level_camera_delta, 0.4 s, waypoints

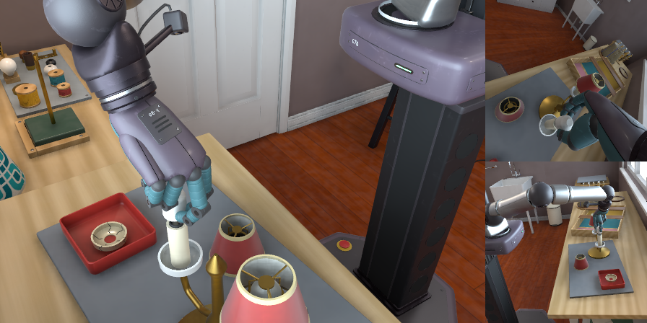R -81 381 428, -14 99 11, 79 17 -59, 23, tips 14 29 124, 24 66 125, 6 67 125, -11 42 56, -22 41 51. Base. Camera 608, 0 60 80, 100 0 0

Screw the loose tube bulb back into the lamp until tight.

R500499499500500500502t500498500i500502500m500502500r500500500l500500500 B500500500
